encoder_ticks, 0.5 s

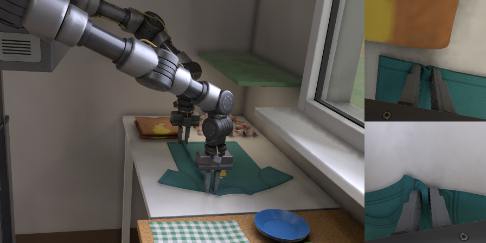R joints 67 -9 -116 20 -60 11 32, 604 -102 754, 0 0 -100, -100 -9 0, 15. L joints 73 24 -119 62 -51 2 48, 562 298 755, 0 0 -100, 100 9 0, 15. Torso joints 820. Base. Camera 316 -1285 1386, 14 94 -32, 99 -12 8
2805,1945,729,2280,1367,2170,2416,15,2876,2326,691,2755,1472,2070,2592,15,820,0,0,2048

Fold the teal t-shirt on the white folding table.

2800,1944,731,2275,1368,2168,2412,11,2873,2325,690,2748,1476,2073,2588,11,820,0,0,2048
